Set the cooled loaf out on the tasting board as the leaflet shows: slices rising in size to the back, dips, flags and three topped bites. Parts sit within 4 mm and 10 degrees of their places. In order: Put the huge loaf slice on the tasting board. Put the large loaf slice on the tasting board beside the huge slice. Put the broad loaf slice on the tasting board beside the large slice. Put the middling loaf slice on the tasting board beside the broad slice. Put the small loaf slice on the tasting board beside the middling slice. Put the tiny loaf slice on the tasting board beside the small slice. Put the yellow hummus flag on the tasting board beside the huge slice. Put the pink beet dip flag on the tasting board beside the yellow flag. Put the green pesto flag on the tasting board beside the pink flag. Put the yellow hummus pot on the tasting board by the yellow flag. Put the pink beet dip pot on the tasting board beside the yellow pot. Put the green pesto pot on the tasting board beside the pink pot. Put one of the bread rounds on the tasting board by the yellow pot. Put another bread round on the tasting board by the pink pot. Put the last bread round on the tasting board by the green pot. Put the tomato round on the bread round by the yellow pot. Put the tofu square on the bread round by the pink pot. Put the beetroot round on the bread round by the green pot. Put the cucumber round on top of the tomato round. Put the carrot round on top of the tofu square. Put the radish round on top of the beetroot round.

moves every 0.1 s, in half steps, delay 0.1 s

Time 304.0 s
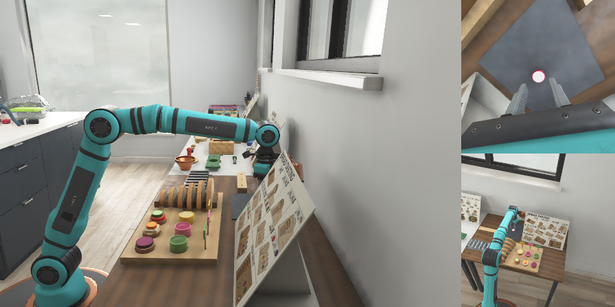C516 R532615515500600500543500590044

R497528504
R495546504
R497554504
R496548502
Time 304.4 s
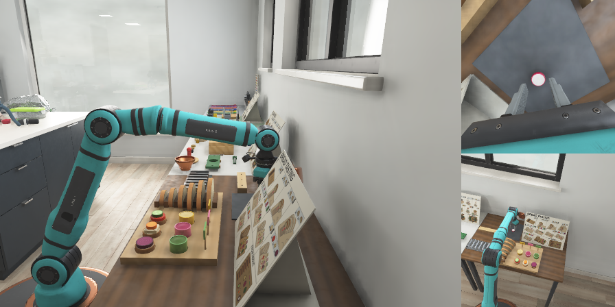C516 R532621515500600500543500590044

R496538502
R496522502
hold
hold
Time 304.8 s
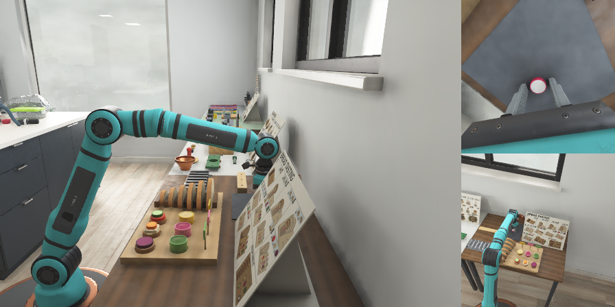C516 R531626515500600500543500590044

hold
hold
R498498501500500500484
hold
hold
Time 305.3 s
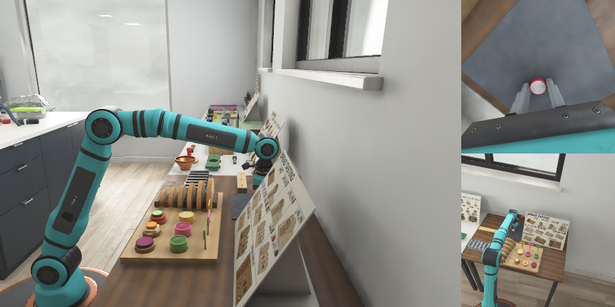C516 R531626515500600500543500590031

hold
R498486501
R498468501500500500496
R498440501
R497412499
